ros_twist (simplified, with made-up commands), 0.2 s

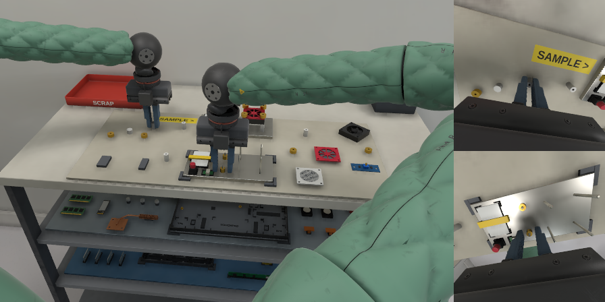R 665 -107 34, 0 1 -100, 14 -99 -1, 24. L 819 134 27, 0 0 -100, 14 -99 0, 10. Camera -11 -280 569, 79 19 -58, 24 -97 1

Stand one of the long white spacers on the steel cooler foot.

right_twist: {linear: {x: 0.005, y: 0.000, z: 0.008}, angular: {x: 0.00, y: 0.00, z: 0.00}}
right_gripper: {position: 0.024}
left_twist: {linear: {x: -0.002, y: -0.007, z: 0.007}, angular: {x: 0.00, y: 0.00, z: 0.00}}
left_gripper: {position: 0.000}
